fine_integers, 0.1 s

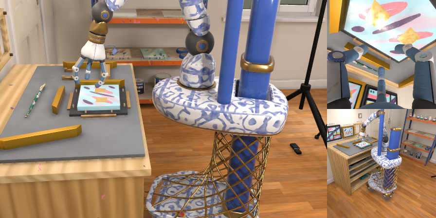R 439 214 899, 22 11 -97, -42 91 1, 64, tips 0 -40 146, 35 20 147, -35 20 147. Base. Camera -79 1377 1391, 17 -88 -43, -98 -21 3
43892,21432,89943,-6206,28290,921,6395,0,-3986,14637,3465,2013,14660,-3461,2003,14656,0,0,0

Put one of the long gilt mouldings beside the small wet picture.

43962,27058,90143,-6631,27582,1639,6429,0,-3968,14635,3473,2007,14661,-3500,2039,14658,10,1,-2
